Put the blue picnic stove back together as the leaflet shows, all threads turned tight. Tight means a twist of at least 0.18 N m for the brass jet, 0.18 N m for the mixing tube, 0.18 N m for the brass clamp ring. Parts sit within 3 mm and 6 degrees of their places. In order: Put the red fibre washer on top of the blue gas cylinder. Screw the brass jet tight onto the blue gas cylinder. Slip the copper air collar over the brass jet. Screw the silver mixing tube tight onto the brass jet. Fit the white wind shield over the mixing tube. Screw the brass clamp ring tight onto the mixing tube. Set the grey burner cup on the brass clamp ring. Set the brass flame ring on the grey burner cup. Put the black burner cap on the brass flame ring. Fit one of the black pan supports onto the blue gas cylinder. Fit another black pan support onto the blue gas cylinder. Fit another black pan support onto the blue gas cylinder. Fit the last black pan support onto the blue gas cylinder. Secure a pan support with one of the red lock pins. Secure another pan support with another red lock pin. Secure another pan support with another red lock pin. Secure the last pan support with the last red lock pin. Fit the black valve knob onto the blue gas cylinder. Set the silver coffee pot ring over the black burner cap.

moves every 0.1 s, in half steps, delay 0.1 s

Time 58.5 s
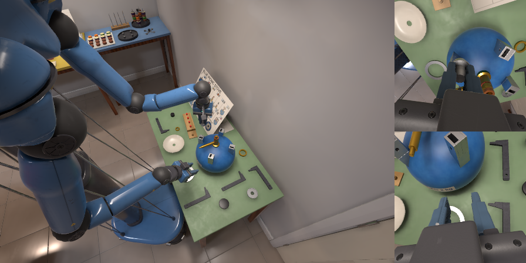C554 R482717352554570546560505420036e394646276 L497691405499600501599501489017e417648403

L563460427501458498500
L557472431500464500500
L542490450498476499500
L523506471499488498500
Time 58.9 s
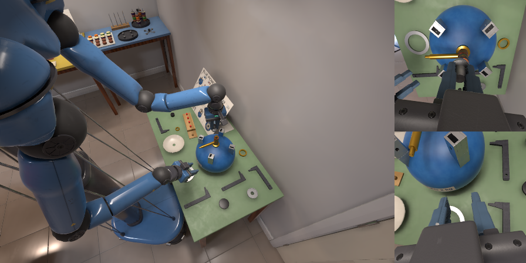C554 R482717351554570546560505420036e394646276 L510683390499600501598500518017e431640397

L508508488
hold
hold
hold
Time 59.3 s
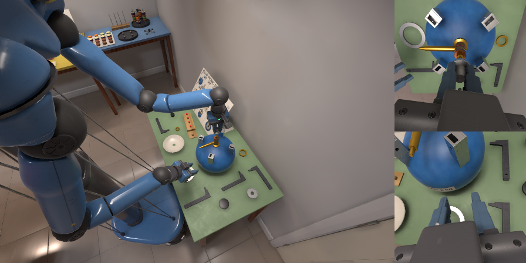C554 R482717352554570546560505420036e394646276 L512685387500600500598499522017e434638395

L500518500
L501534498
L500532500
L500524500500500500500
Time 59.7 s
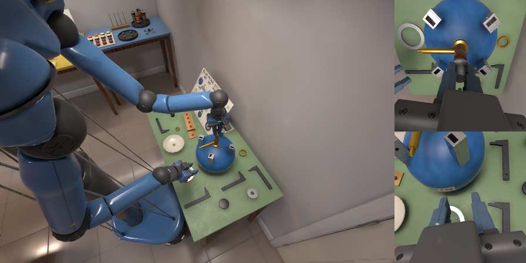C554 R482717351554570546560505420036e394646276 L512689387500600500598500522017e433639395

L500520500
L500516500
hold
hold
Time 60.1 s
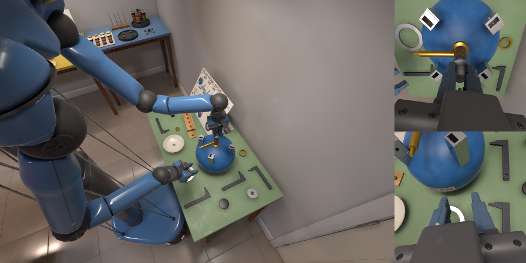C554 R482717352554570546560505420036e394646276 L513693387500600500598500522017e433639395

L499502502500548500500
L499502502500596500500
L499502502500612500500
L499502502500614500500
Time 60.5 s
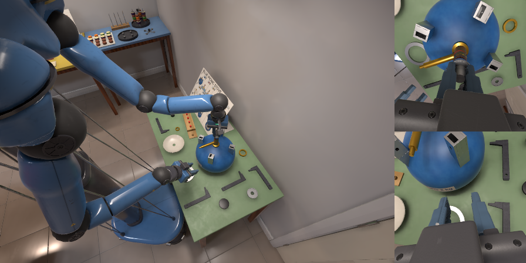C554 R482717351554570546560505420036e394646276 L513693387500600500597500475017e433639395

L499502502500614500500
L499502502500614500500
L499502502500614500500
L499502502500614500500
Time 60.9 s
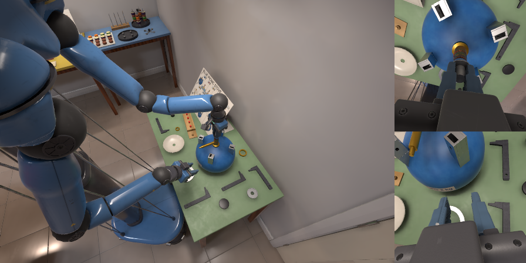C554 R482717351554570546560505420036e394646276 L513693387500600500543500410017e433639395

L499502502500614500500
L499502502500614500500
L499502502500614500500
L499502502500614500500
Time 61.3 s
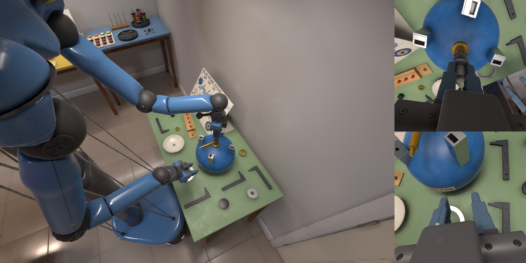C554 R482717351554570546560505420036e394646276 L513694387500600500459500409017e433639395

L499502502500614500500
L499502502500614500500
L499502502500614500500
L499502502500612500500
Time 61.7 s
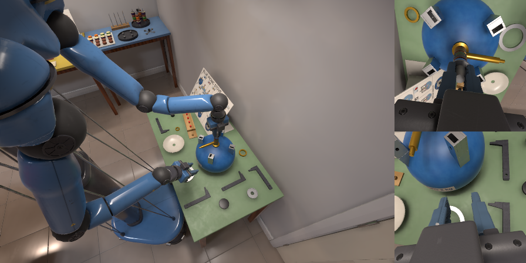C554 R482717351554570546560505420036e394646276 L513694387500600500404500474017e433639395

L499502502500612500500
L499502502500614500500
L499502502500614500500
L499502502500614500500
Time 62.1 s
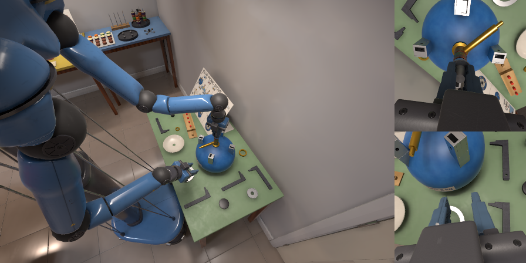C554 R482717351554570546560505420036e394646276 L513694387500600500417500556017e433639395

L499502502500614500500
L499502502500606500526
L499502502500564500500
L499502502500522500500
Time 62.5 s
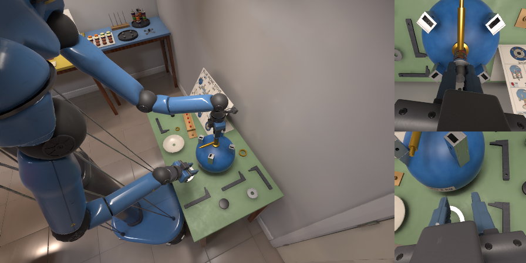C554 R482717351554570546560505420036e394646276 L513694387500600500483500598017e433638395

hold
hold
hold
L500500500500492500500
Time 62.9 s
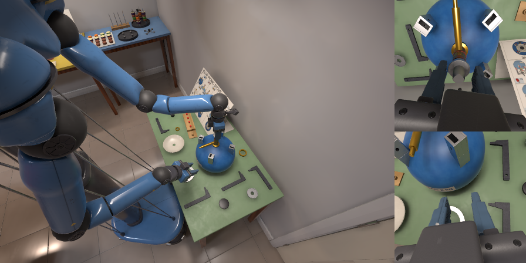C554 R482717352554570546560505420036e394646276 L513694387500600500487500599043e433639395

L500500500500450500500
L500500500500406500500
L500500500500388500500
L500502500500386500500
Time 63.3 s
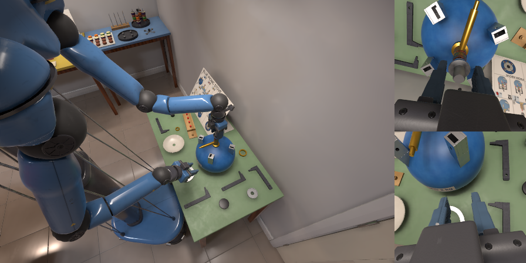C554 R482717352554570546560505420036e394646276 L513694387500600500442500582043e433639396

L500502500500386500500
L498500499500384500500
L498500499500384500500
L500502500500386500500
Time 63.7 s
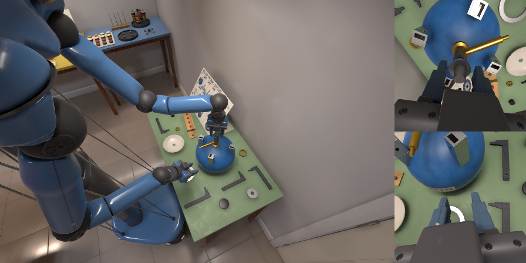C554 R482717352554570546560505420036e394646276 L512694387500600500400500507043e433639396

L500502500500386500500
L500500500499384502500
L498500499499384502500
L500502500500384500500
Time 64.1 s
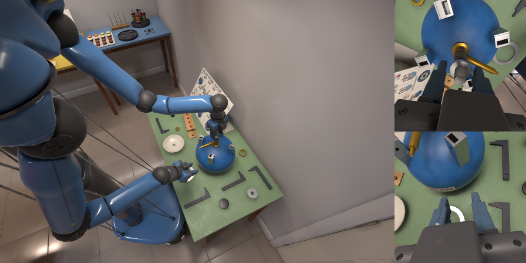C554 R482717352554570546560505420036e394646276 L513695387500600500431500427043e433639395

L500502500500384500500
L498500499500386500500
L500500500500386500500
L500502500500384500500
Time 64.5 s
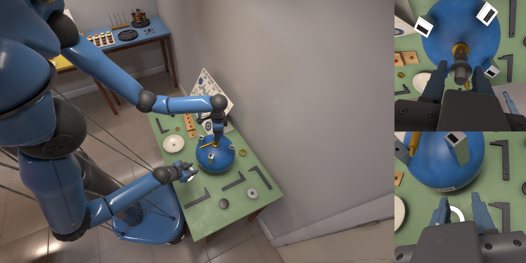C554 R482717352554570546560505420036e394646276 L512695387500600500513500401043e433639395

L500502500500384500500
L500500500500384500500
L500500500500386500500
L500500500500386500500
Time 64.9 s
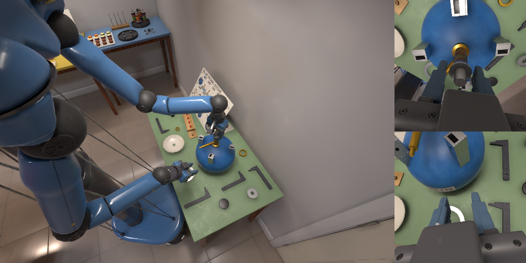C554 R482717352554570546560505420036e394646276 L513696387500600500585500448043e433639395

L500502500500384500500
L500502500500384500500
L500500500500384500500
L500500500500384500500
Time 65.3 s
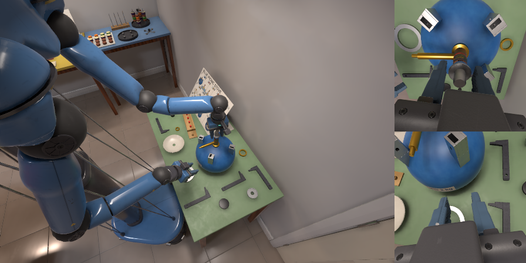C554 R482717352554570546560505420036e394646276 L513696387500600500595500533043e433639395

L500502500500384500500
L500502500500394500481
L500500500500434500500
hold
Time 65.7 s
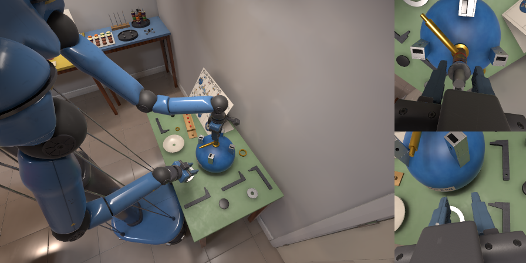C554 R482717352554570546560505420036e394646276 L513696387500600500542500591041e433638395

hold
L499498502500508500500
L499500502500548500500
L499500502500592500500
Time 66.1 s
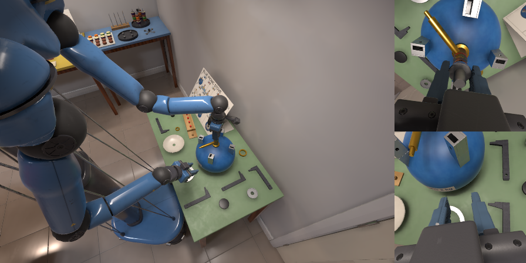C554 R482717351554570546560505420036e394646276 L512696387499600500545501589035e433638395

L499500502500612500500
L500500500500616500500
L500500500500616500500
L500500500500616500500
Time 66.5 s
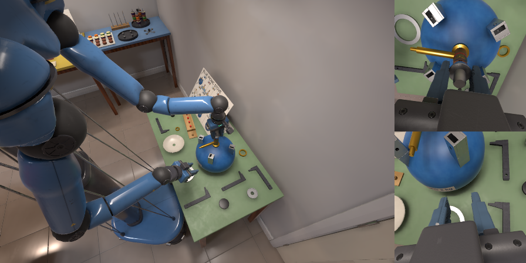C554 R482717351554570546560505420036e394646276 L513696387499600500597500526035e433638395

L499500502500616500500
L499500502500616500500
L498500501500616500500
L498500501500614500500
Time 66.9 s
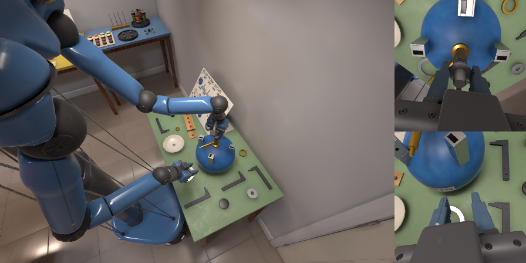C554 R482717351554570546560505420036e394646276 L513696387500600501581500441035e433639395

L498500501500614500500
L498500501500616500500
L498500501500616500500
L498500501500616500500
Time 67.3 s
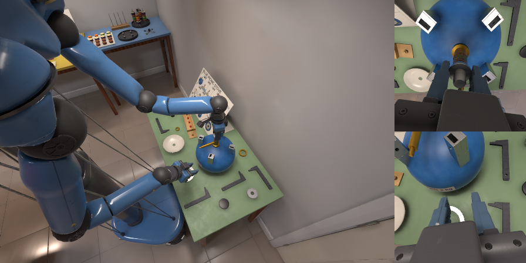C554 R482717351554570546560505420036e394646276 L513697387501600500506500400035e433639395

L498500501499616502500
L498500501499616502500
L498500501500616500500
L499500502500614500500
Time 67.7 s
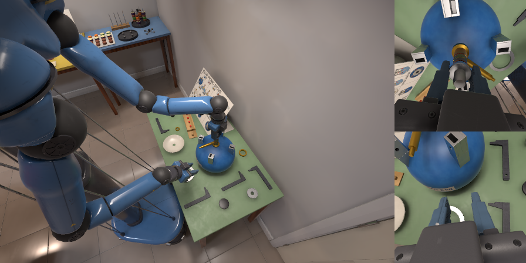C554 R482717351554570546560505420036e394646276 L513697387501600500426501433035e433639395

L499500502499614502500
L499500504499616502500
L499500504500616500500
L499500504500616500500
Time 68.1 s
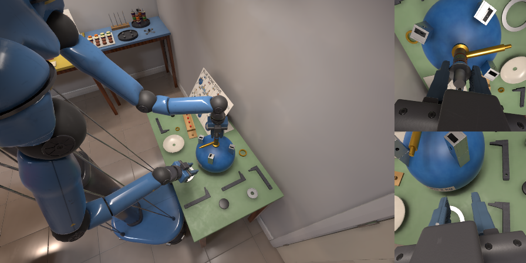C554 R482717351554570546560505420036e394646276 L513697387500600500401501514035e433639395

L499500502499616502500
L499500502500614500500
L499500502500614500500
L499500502502608501500
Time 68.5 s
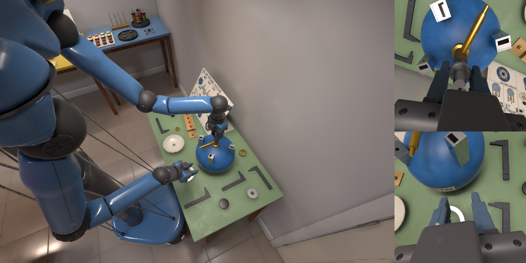C554 R482717351554570546560505420036e394646276 L512697387500600499448501586035e433639395

L499498502500566500500
L499498502500522500500
hold
hold
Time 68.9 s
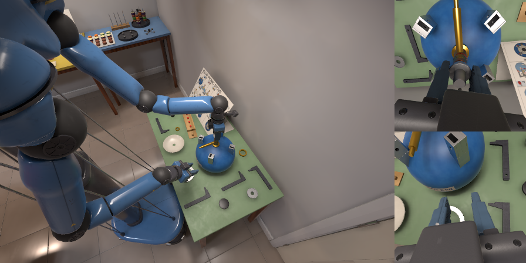C554 R482717351554570546560505420036e394646276 L512697387499600499487500599035e433639395

L499498502500500500510
L499498502500500500508
hold
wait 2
L500500500
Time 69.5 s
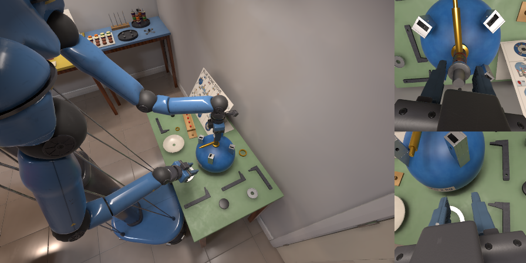C554 R482717352554570546560505420036e394646276 L512697387499600499487500599045e433639396

L500500500500492500500
L501500498502450501500
L501500498502406501500
L500500500500388500500
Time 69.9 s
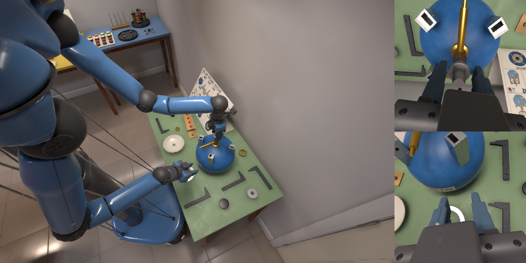C554 R482717352554570546560505420036e394646276 L512697387499600500461500592043e433638395

L499498502500386500500
L500498500500386500500
L500500500500384500500
L498500499500384500500
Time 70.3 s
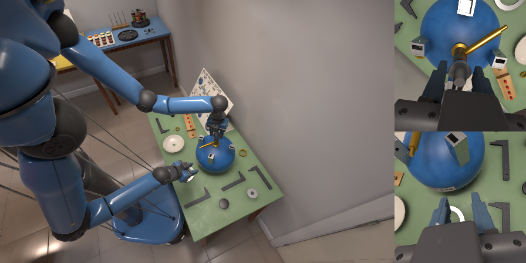C554 R482717352554570546560505420036e394646276 L513697387500600499404500529043e433639396

L500500500500384500500
L500500500500384500500
L500500500500386500500
L498500499500386500500
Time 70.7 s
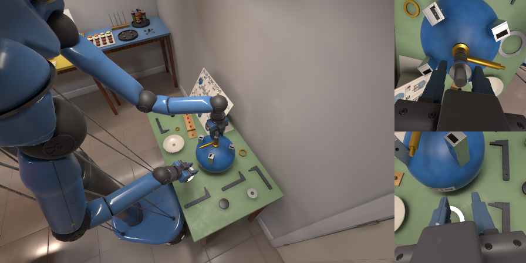C554 R482717352554570546560505420036e394646276 L513697387500600499417500444043e433639396

L498498499500384500500
L500498500500384500500
L500500500500386500500
L500500500500386500500
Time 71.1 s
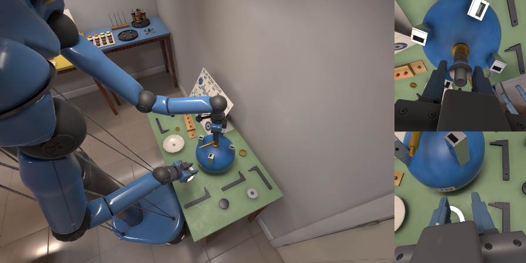C554 R482717352554570546560505420036e394646276 L512697387501600500491500400043e432639395

L500500500499384502500
L500498500500384500500
L500498500500386500500
L500500500500386500500
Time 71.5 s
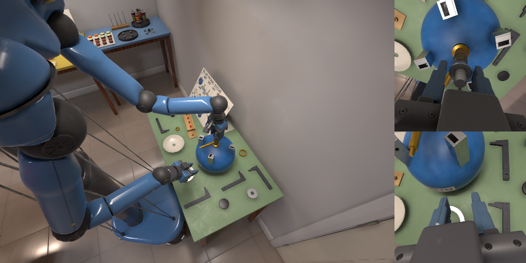C554 R482717352554570546560505420036e394646276 L512697387500600501571500430043e433639395

L500500500500384500500
L500500500500384500500
L500500500500384500500
L500500500500384500500
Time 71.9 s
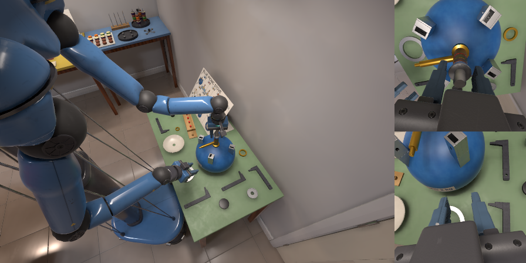C554 R482717352554570546560505420036e394646276 L513697387500600500599500511043e433639395

L500500500500386500500
L500498500500386500500
L500498500500392500481
L500500500500434500500
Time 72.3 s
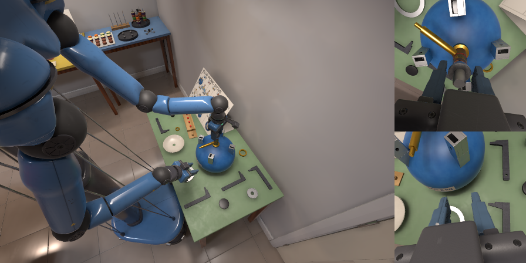C554 R482717352554570546560505420036e394646276 L513697387499600500555500583043e433638395

L500500500500478500500
hold
L499500502501508498500
L499500502501550498500
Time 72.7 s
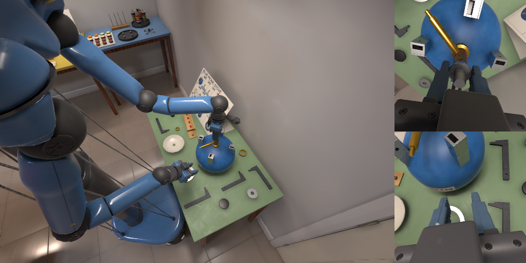C554 R482717351554570546560505420036e394646276 L512697387499600500539501592035e433638395

L499500502502594501500
L499500502502612501500
L499500502500614500500
L500500500500616500500
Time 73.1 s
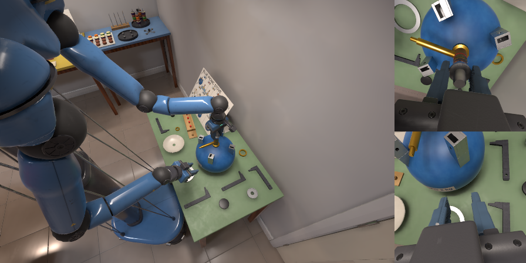C554 R482717351554570546560505420036e394646276 L513697387499600500589500546035e433638395

L500500500500616500500
L499500502500614500500
L499500502500614500500
L498500501500616500500
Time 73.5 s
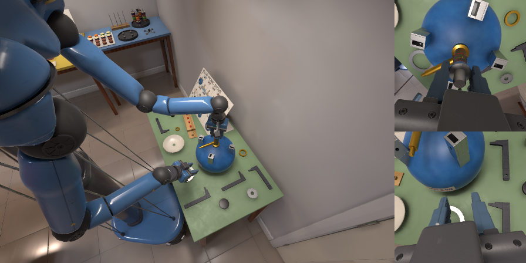C554 R482717352554570546560505420036e394646276 L513697387500600501592500461035e433638395

L498500501498616499500
L498500501498616499500
L498500501500616500500
L498500501500616500500
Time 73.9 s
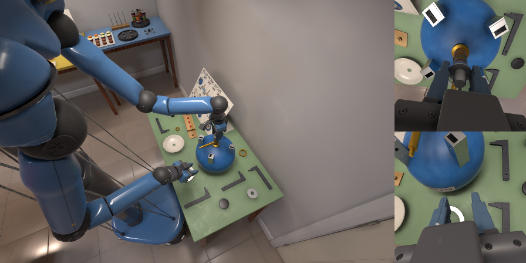C554 R482717351554570546560505420036e394646276 L513697387500600501527500404035e433639395

L498500501498614499500
L498500501500614500500
L498500501500616500500
L498500501499616502500
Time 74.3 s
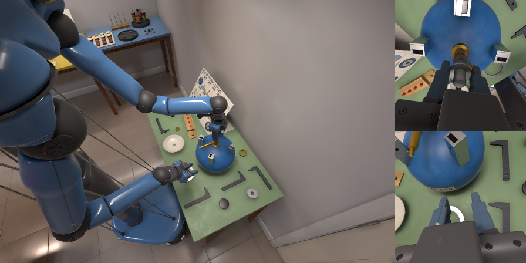C554 R482717351554570546560505420036e394646276 L513697387501600500443500418035e433639395

L499500502499616502500
L499500502500616500500
L499500504500616500500
L499500504499614502500
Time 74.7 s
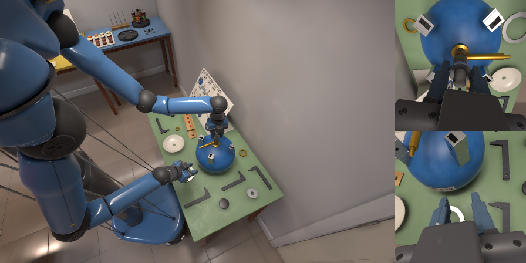C554 R482717351554570546560505420036e394646276 L513697387501600499400500492035e433639395

L499500502500614500500
L499500502502616501500
L499500502502616501500
L499500502500616500500
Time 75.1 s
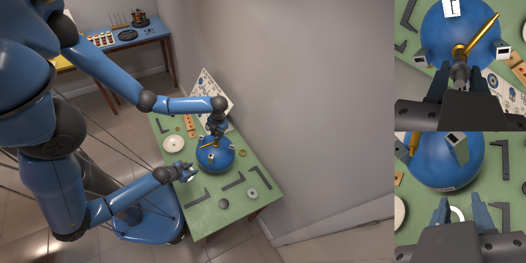C554 R482717351554570546560505420036e394646276 L512697387500600499431500572035e433639395

L499500502500608500500
L499500502500566500500
L499498502500522500500
hold
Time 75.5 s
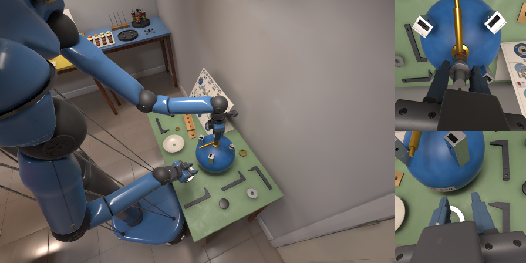C554 R482717351554570546560505420036e394646276 L512697387500600500486500599035e433639395

hold
L499498502500500500510
L499498502500500500508
hold
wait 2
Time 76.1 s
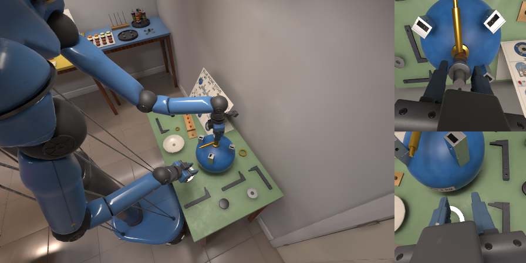C554 R482717351554570546560505420036e394646276 L512697387500600500487500599044e433639395

L500500500
L501500498500474500500
L501500498500430500500
L500500500500400500500
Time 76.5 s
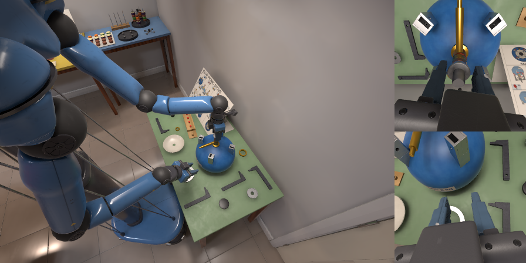C554 R482717352554570546560505420036e394646276 L512697387500600500472500596043e433639396

L499500502500392500500
L500500500500392500500
L500500500500392500500
L498498499500392500500
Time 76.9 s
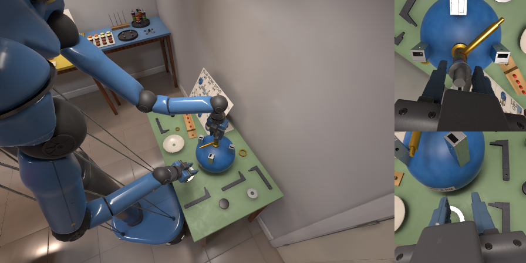C554 R482717352554570546560505420036e394646276 L513697387500600499410501545043e433639396

L498498499500392500500
L500500500499390502500
L500500500499390502500
L500500500500392500500
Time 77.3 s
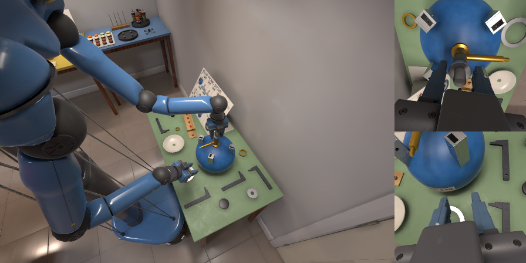C554 R482717352554570546560505420036e394646276 L513697387500600499407500463043e433639396

L500500500500392500500
L500498500500392500500
L500498500500392500500
L498500499500390500500
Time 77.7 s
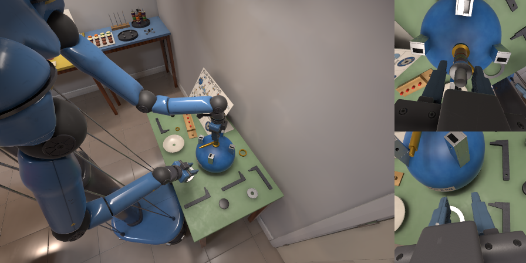C554 R482717352554570546560505420036e394646276 L513697387501600500465500406043e433639396

L498500499500390500500
L500500500500392500500
L500500500500392500500
L500498500500392500500
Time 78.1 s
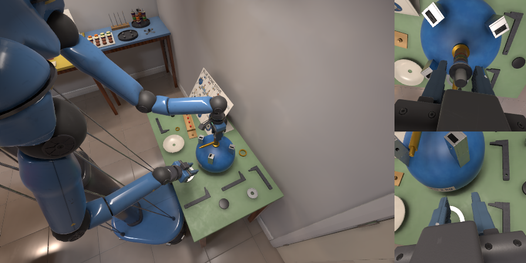C554 R482717352554570546560505420036e394646276 L512697387501600500546500411043e432639395

L500498500500392500500
L500500500500416500481
L500500500500460500500
hold
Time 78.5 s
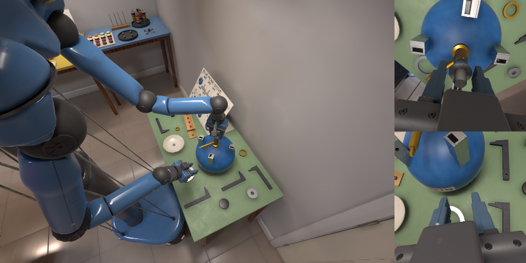C554 R482717352554570546560505420036e394646276 L512697387500600501592500460043e433639395

hold
hold
hold
L498500499500524500500
